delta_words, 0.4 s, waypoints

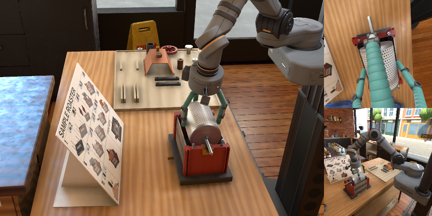R 135 718 1067, -3 97 23, 79 -11 60, 115. Base. Camera 877, 1 54 84, 100 -2 0

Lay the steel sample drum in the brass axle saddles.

R down 7 near 2 tipnear 1 close 16 B500500500
